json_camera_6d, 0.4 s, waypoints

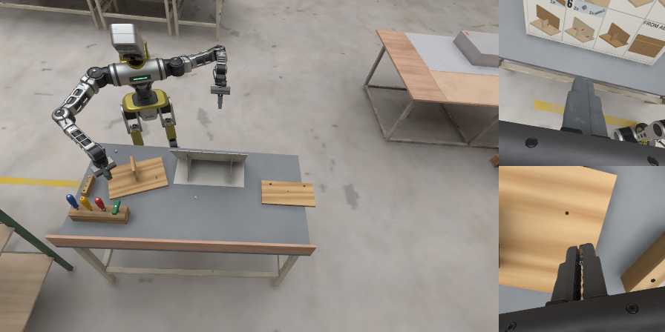R -765 62 1540, -9 60 79, -69 54 -48, 5. L -173 -350 1663, -6 95 31, -99 -4 -9, 0. Base. Camera 1437, 10 -60 -79
{"right": {"position": [-0.765, 0.062, 1.540], "rotation": [0.716, 0.592, -0.370, -0.693, 0.536, -0.482], "gripper": 0.005}, "left": {"position": [-0.173, -0.350, 1.663], "rotation": [0.076, 0.310, -0.948, -0.995, -0.038, -0.092], "gripper": 0.000}, "base": [0.000, 0.000, 0.000]}

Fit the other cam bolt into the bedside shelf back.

{"right": {"position": [-0.739, 0.094, 1.568], "rotation": [0.867, 0.443, -0.228, -0.488, 0.667, -0.563], "gripper": 0.000}, "left": {"position": [-0.173, -0.350, 1.663], "rotation": [0.076, 0.309, -0.948, -0.995, -0.039, -0.093], "gripper": 0.000}, "base": [0.000, 0.000, 0.000]}
